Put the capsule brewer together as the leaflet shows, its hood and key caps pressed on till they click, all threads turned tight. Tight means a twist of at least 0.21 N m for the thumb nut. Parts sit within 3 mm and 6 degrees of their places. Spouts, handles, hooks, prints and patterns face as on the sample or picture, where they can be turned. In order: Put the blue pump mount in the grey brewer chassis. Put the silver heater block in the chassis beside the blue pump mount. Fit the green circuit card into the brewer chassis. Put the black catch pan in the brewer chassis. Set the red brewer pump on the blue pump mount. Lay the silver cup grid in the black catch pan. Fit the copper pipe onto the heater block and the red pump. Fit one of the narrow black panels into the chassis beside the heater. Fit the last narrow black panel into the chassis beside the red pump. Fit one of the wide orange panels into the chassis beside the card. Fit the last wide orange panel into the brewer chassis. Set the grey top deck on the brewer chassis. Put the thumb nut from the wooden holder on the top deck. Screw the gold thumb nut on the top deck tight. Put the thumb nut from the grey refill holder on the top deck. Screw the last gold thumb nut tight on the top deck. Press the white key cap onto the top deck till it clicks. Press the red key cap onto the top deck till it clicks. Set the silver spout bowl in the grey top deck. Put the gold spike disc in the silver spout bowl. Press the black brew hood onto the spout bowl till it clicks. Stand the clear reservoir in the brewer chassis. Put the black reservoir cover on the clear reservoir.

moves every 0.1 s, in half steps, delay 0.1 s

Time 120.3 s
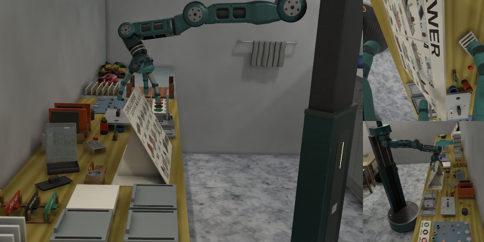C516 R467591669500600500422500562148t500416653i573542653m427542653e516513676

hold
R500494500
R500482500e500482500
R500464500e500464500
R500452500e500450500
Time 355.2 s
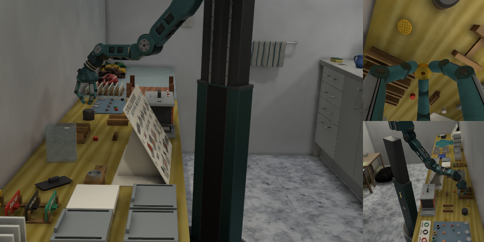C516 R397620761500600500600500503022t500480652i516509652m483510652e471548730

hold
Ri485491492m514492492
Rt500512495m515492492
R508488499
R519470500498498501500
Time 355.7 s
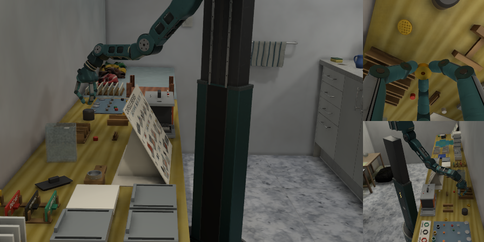C516 R397620761500600500600500503022t500480652i516509652m483510652e471548730

R539458498497492499500
R566454496497488499500
R584456494500488500500
R596460492500486500500
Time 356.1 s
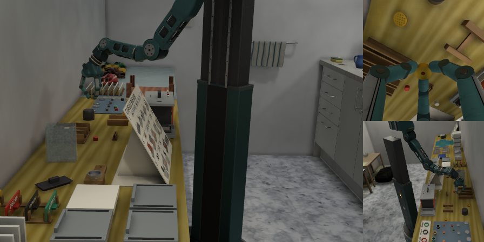C516 R405612761500600499600500508022t500480652i516509652m483510652e479554728

R600464491499486498500
R602468491497486499500
R599472489497486499500
R601472489499484498500
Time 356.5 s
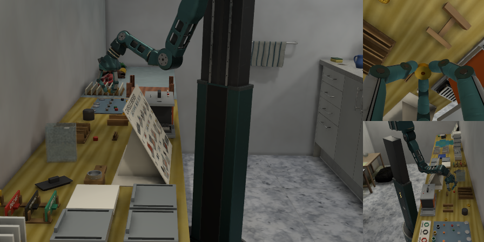C516 R426604759499600500598501518022t500480652i516509652m483510652e494563723

R601474489500484500500
R604476490500486500500
R603480488499488498500
R601484489499486498500
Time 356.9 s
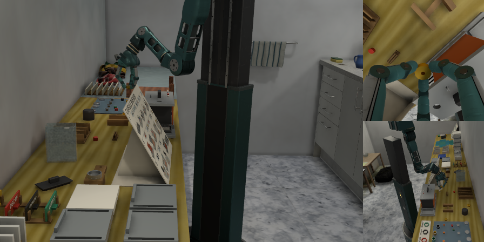C516 R448598757499600500596501528022t500480652i516509652m483510652e506567717

R591494490499488498500
R573508491499490498500
R548520493
R526526496499496498500
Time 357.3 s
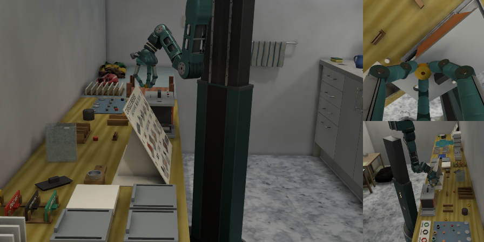C516 R467597755499600500593501536022t500480652i516509652m483510652e515569711

R510520499
R502510499
R500502500
hold
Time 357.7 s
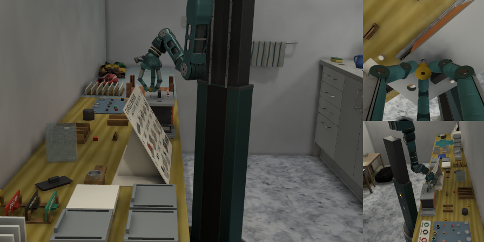C516 R471601754499600500592501538022t500480652i516509652m483510652e517569708

hold
R501506502502500499500
R499512504
R499510503
hold
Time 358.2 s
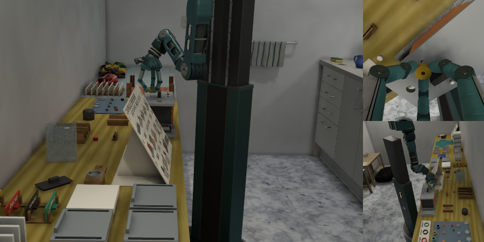C516 R471602754500600501592500538022t500480652i516509652m483510652e517569708

hold
hold
R502502499
R501508497
R501512497
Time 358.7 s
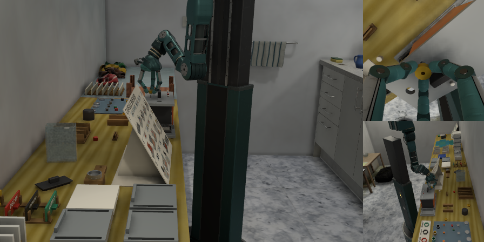C516 R471603754500600501592500538022t500480652i516509652m483510652e517569707

R501512497
R500508500
hold
hold
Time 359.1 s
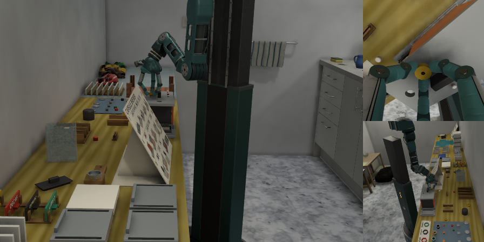C516 R471605754500600500592500538022t500480652i516509652m483510652e518570706

hold
R500506500
R500510500500504500500
R500508500500528500500
R500502500500552500500
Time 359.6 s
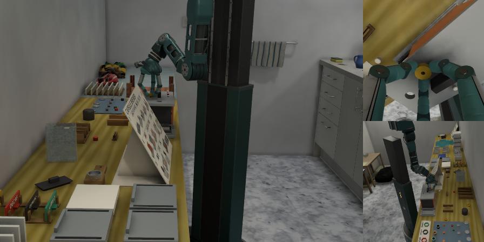C516 R471607754500600500594500535022t500480652i516509652m483510652e518570706

R500500500500564500500
R500500500500562500500t500509496i489493494m511493494
R500500500500540500500t500503499i496498499m504498499
Rt500499500i501500500m499500500
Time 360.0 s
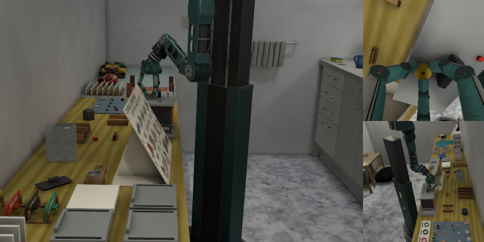C516 R471607754500600500600500492022t500480652i516509652m483510652e521570700

Rt500499500
R500502500t500498500i501501500m499501500
Rt500498500i502501500m498501500
Rt500496500i503502500m497502500
Rt500498500i504502500
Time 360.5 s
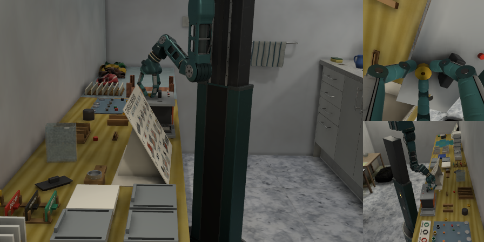C516 R471607754500600500599500490027t500477652i518510652m481511652e522570699

Ri504502500
Ri504502500
Ri504502500
hold
Ri505503501
hold
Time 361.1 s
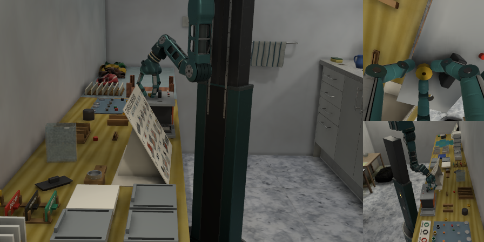C516 R470607754500600500600500490032t500475652i520511651m479512652e522570699

hold
Ri504502502
R504492501
R504478501i504502502
R504474499500494500500t500505500i498499501m504498500
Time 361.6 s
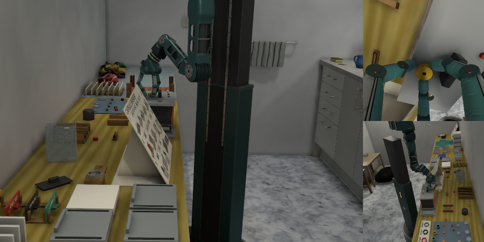C516 R470606754500600500600500490033t500475652i521512652m479512652e522570700

R500480500500480500500t500510500i491495500m508495500
R498488501500470500500t500503499i494497498m504498499
R498494501500468500500t500512494i482490491m517490491
R500500500500466500500t500502500i497498500m502499500
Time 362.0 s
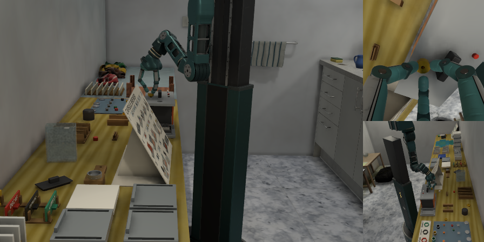C516 R471602754500600500600500503021t500482652i517510652m484509652e520570702

R500500500500466500500t500505499i494497498m506497498
R500500500500466500500t500512494i486492491m514492491
R502500499500466500500t500497502i503502502m497502502
R500502500500468500500t500503499i494497498m505497498
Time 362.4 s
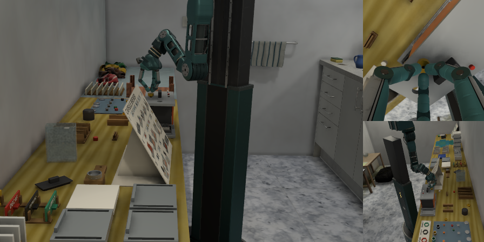C516 R471602754500600501596500528001t500490649i507504648m493504648e518570706

R500506500500468500500t500494504i506504505m493504505
R500510500497498499500t500502499i497499499m502499499
R500514500498552501500t500495502i506503503m494503503
R500512500500592500500t500497502
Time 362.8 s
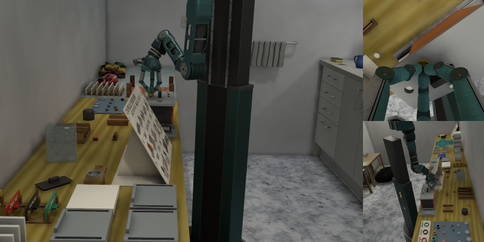C516 R471603754500600500590500543006t500488651i509505650m491505650e517569708

R504510499501606497500t500495503i505503503m495503503
R502508499499608498500t500494504i506503504m494503504
R502506499500606500500t500494504i506503503
R500500500t500493504i506504503m494503503
